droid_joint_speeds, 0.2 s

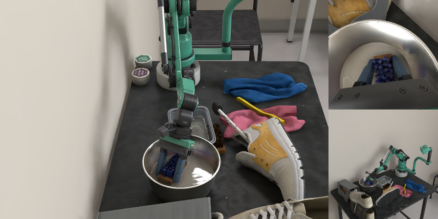R joints -7 50 134 -22 59 -141, 491 5 802, 55 -26 -80, -42 -91 0, 37. Camera 1234 98 1572, -79 -10 -61, -8 100 -5

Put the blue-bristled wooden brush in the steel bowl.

[0.00, 0.01, 0.01, 0.00, 0.00, 0.00, 0.32]
